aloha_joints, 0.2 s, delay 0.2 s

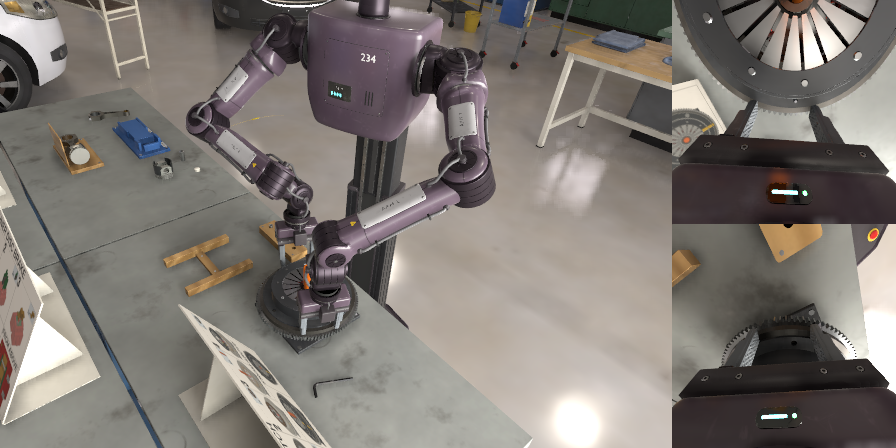R joints 39 32 -82 108 -73 -50 109, 303 -53 78, 9 7 -99, -69 72 -1, 71. L joints 73 26 -108 77 -60 -2 5, 473 110 79, -8 -10 -99, -69 72 -2, 71. Torso joints 884. Base. Camera 1138 447 951, -72 -34 -61, -46 89 5
[1.275, 0.447, -1.881, 1.337, -1.051, -0.043, 0.083, 0.64, 0.683, 0.557, -1.425, 1.883, -1.274, -0.864, 1.898, 0.64, 0.884, 0.000, 0.000, 0.000]

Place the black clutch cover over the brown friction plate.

[1.272, 0.449, -1.878, 1.336, -1.044, -0.033, 0.077, 0.63, 0.687, 0.550, -1.424, 1.881, -1.271, -0.869, 1.890, 0.63, 0.884, 0.000, 0.000, 0.000]
